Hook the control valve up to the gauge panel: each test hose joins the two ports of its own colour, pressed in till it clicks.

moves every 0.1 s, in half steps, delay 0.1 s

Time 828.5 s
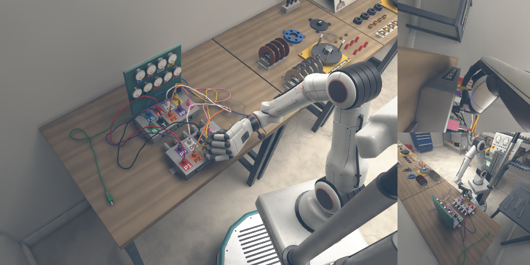C555 R514749404408536513482487403000t516551655i528580657m509564589r486561579l469560572e601638381

hold
Ri505473480
hold
hold
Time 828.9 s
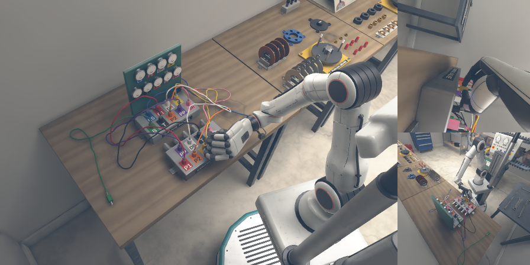C555 R514749404408536513482487403000t516551655i527580657m509564589r486561579l469560572e601638381

hold
R501502497
R499508498
R499514498
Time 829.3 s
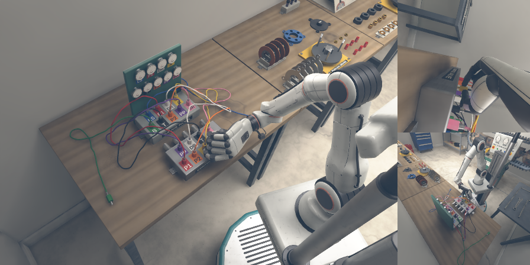C555 R514749404408536513481487403000t516551655i527580657m509564589r486561579l469560572e601637381

R500520500
R503522501
R503520501t512526485i504475483
R503516501
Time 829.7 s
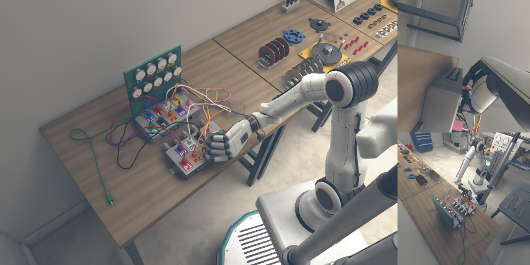C555 R514751405408536513482487403000t513552654i527581658m509564589r486561579l469560572e600639383

hold
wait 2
Rt512523488i504475483
R503504498t506512495i501487493
R502502499t500499500i500499500
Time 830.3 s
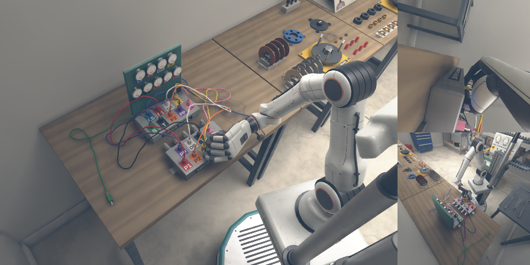C555 R513752405408536513482487403000t514553653i527581658m509564589r486561579l469560572e600639384

R502500499i500501500
R500492500t501498500i501502500
R497478499t500498500i500502500
R496464500501500502500t500497500i500503500
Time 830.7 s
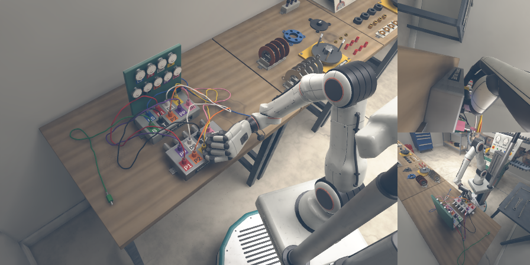C555 R514752405408537513481487403002t514551653i526583659m509564589r486561579l469560572e600639384

R497460502t504490500i499510498m500498507r500499502l500499502
R498466501t507491501i498511497m500499508r500497509l501497507
R500482500t507495501i498505498m500500508r500498506l501498505
R502494499t505500501m500500508r500499504l501498507
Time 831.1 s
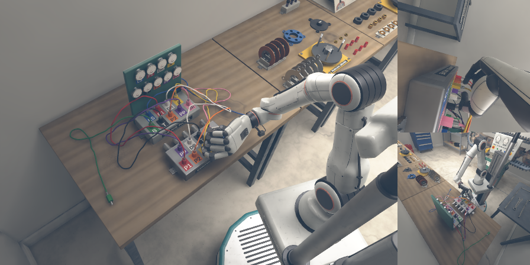C555 R513744405408536513481487403014t519542654i525592657m509563595r486559583l469558575e603636378

Ri500498500m500499507r500497505l501499506
Rm500500503l501499505
R502500499t501504500i500498500m500500503r500500506l501499503
R502502499i501496500
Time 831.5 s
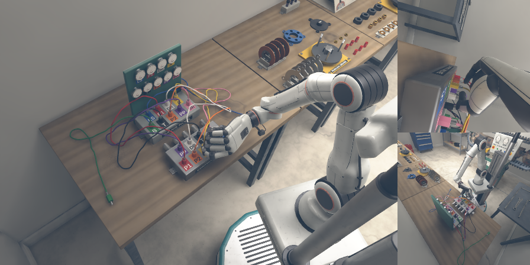C555 R513744405408536513481487403014t523542655i524593656m509562603r486556590l469556583e603636377

R502504499i501496500
R503504501t500502500i500495500
R503504501t500502500i500496500
Rt500502500i500495500
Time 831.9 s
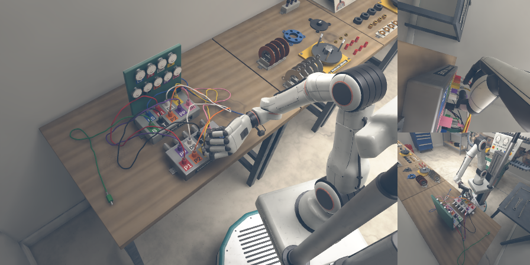C555 R512744405408536513482487403009t524545655i525589656m509562605r486557594l470555585e603636378

Rt500503500i500495500
Rt500503500i500495500
R502500499t500504500i500495500
R502504499t500504500i500495500
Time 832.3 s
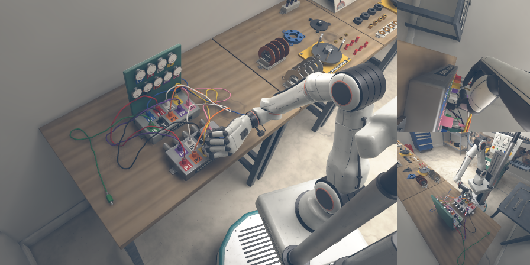C555 R513745405408536513481487403002t524549655i525583657m509562605r486557594l470555585e602636379

R502508499t500504500i500495500
R503512501t500504500i500500499
R501514502t501504497i501495497r500500499
R501512502t503513493i503485492m500500497r500501496l500501497
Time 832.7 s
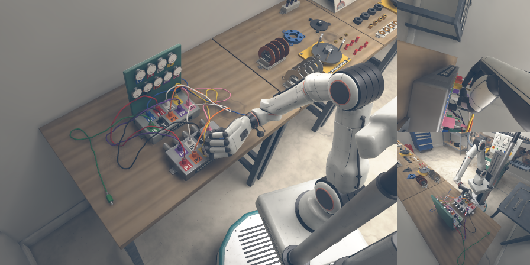C555 R513746405408536513482487403000t523553655i526580658m509562605r486557594l470555585e602637380

R502510499t504511494i503485492m500499495r500500496l501500496
Rt504512494r500500496l501501496
Rt504512493i503484492m500500495r500500496l501501496
Rt504513493m500500496r500501496
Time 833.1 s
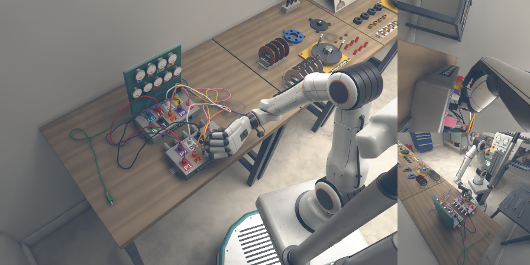C555 R513747405408536513482487403000t522553654i526581657m509561601r486557590l470556581e601637380

Ri503483491m500500496l500501497
Rt503510495i502487494m500500498
R504506500t501504498i501495498m500500501r500500501l500500501
R506502499t500499500i500501500m500500502
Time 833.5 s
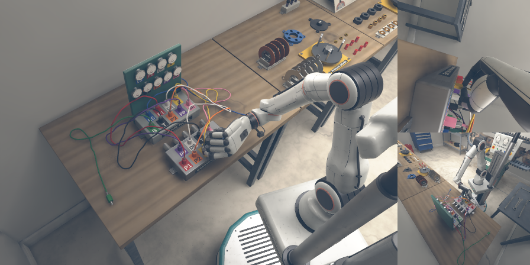C555 R513747405408536513482487403000t522553654i526581657m509562596r486558586l470557577e601637380

R514494496t500498500m500500502
R522482491499500498500t500497500i500502500
R521462480497504495500t501498499i500502499
R509448469493506488500t501493500i499507500m500500503r500500503l500500502
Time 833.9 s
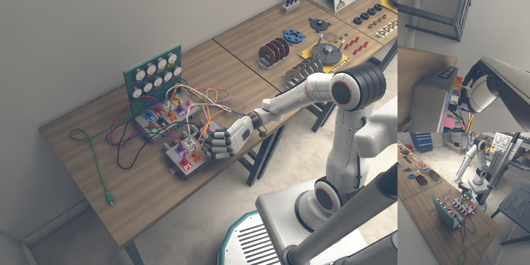C555 R515745405408537513481487403000t522551655i526582657m509562598r486558587l470557579e603636378

R485436450485508479500t501488500i498511499
R465428440480512472500t501489501i498510499m500500503r499500503l500500502
R452420431477514467500t501494500m499500503r499500503l500500502
R444418426476514465500t501498500i500502500m499500504r500500503l500500502
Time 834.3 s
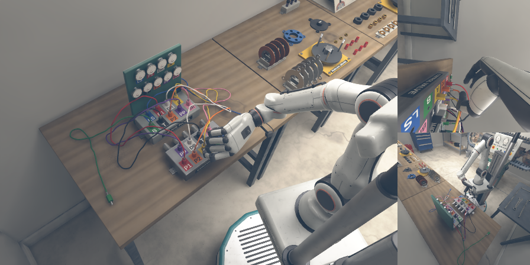C555 R514735397414549514474481405014t523542654i524592656m509562601r486558590l469557580e612629356

R433424426475514464500r500500503l501500502
R423436430473514465500l501499502
R410454439474516467500
R399472445474516467500
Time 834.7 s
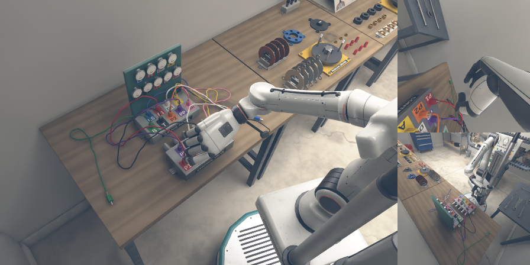C555 R499719379436576512454475415020t524538655i524596656m508561605r486557594l470556583e622629343

R388490450474514467500
R383502456473516468500
R383522464473516468500
R390538475474516467500
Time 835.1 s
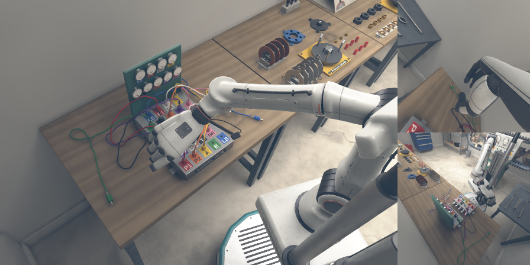C555 R477717367461592503437476427020t524538655i524596656m508561605r486557594l470556584e607630352

R397554487475516468500
R408564496478514472500
R416568501479514473500
R418568502479514473500
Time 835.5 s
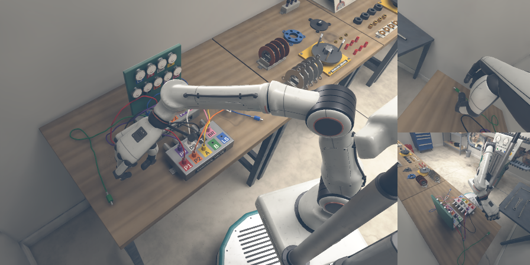C555 R456727363487598489423483439020t524538655i524596656m508561605r486557594l470556584e579639361

R421568502480514475500
R428566502482512476500
R434562501483512477500
R442560501486512481500
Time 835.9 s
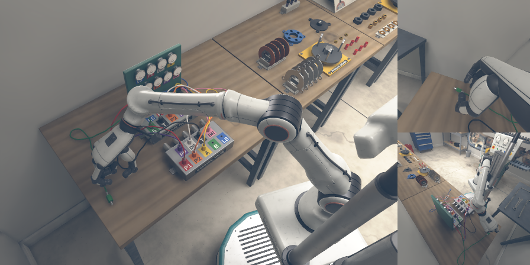C555 R440741362507596474415492448020t524538655i524596656m508561605r486557594l470556584e556658368

R451560500488510484500
R463556497490506488500
R481540496494504494500
R496522498
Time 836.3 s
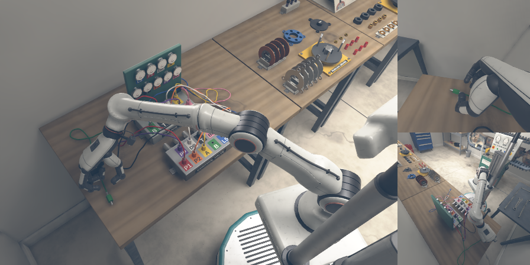C555 R429753361518592465411500454020t524538655i524596656m508561605r486557594l470556584e542680372

R502506499
hold
hold
hold
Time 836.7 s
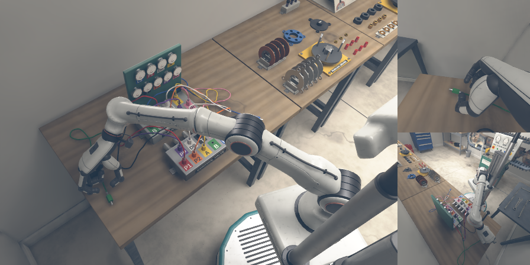C555 R428756361518591464411500455020t524538655i524596656m508561605r486557594l470556584e541682372

R506514494t500504500i500496500
R509532487t500505500i500495500
R511540484i500495500
R509536485i501495500
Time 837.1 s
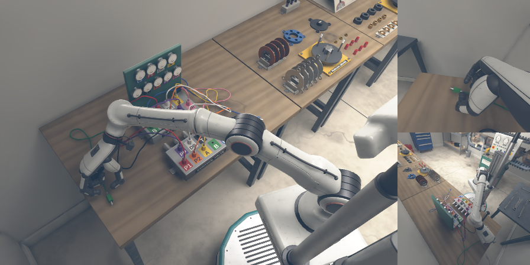C555 R429760360518591464411500455015t524541655i524593656m508561605r486557594l470556584e541681372

R509526487t501501500i501495500
R507516493t500502500i500495500
Rt500503500i500495500
Rt500503500i500495500
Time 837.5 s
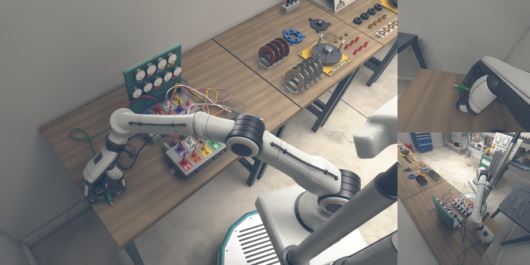C555 R430766357518591464411500455010t524544655i525587657m508561605r486557594l470556584e541681371

Rt500504500i501495500m500501501
R502498499t500504500i501494500
Rt500499500i500498500
Rt501508496i501491495m500500498r500500498l500500499
